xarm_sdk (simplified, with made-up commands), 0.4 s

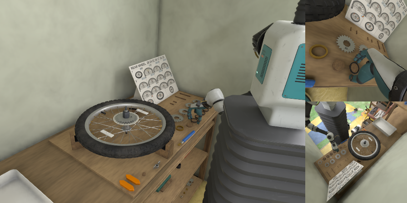R 224 -431 809, 1 -1 -100, 71 -71 1, 51, tips 15 14 125, 24 80 126, 6 80 125, -10 40 66, -21 39 59. Base. Camera 302 707 1477, 14 -88 -45, -98 -18 4
arm.set_servo_cartesian([224.0, -431.1, 808.9, 179.3, 0.0, 45.1])
arm.set_gripper_position(449)
arm.move_thumb(15.0, 14.0, 124.8)
arm.move_index(23.7, 79.5, 125.5)
arm.move_middle(6.4, 79.9, 125.5)
arm.move_ring(-9.7, 40.3, 65.8)
arm.move_little(-21.2, 39.3, 59.1)
base.move(0.0, 0.0, 0.0)

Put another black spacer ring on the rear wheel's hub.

arm.set_servo_cartesian([224.0, -431.5, 808.6, 179.3, 0.0, 45.1])
arm.set_gripper_position(387)
arm.move_thumb(15.0, 18.5, 124.8)
arm.move_index(23.6, 76.0, 125.0)
arm.move_middle(6.4, 76.4, 125.0)
arm.move_ring(-9.8, 40.4, 65.6)
arm.move_little(-21.0, 39.3, 59.1)
